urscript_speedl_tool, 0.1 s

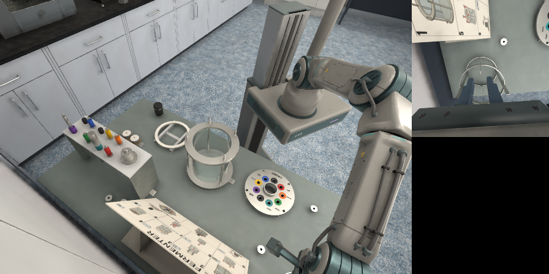R 219 607 46, 0 100 0, 55 0 84, 25. Base. Camera 840, 2 77 64, 100 -3 0

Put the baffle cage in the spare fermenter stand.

speedl(in_tool([-0.007, -0.002, 0.108, 0.00, 0.00, 0.00]), a=5)
rq_move(198)
set_base([0.000, 0.000, 0.00])
